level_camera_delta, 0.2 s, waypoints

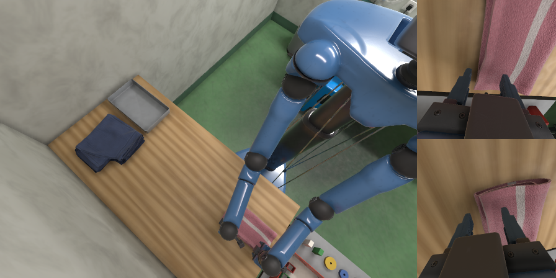R 189 1132 -35, 15 99 7, 63 -16 76, 56. L 343 1132 -153, 10 99 12, 63 -15 76, 56. Base. Camera 1178, 7 93 36, 100 -8 0

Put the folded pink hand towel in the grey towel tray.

R500508499502500500500 L499508499501500499500 B500500500
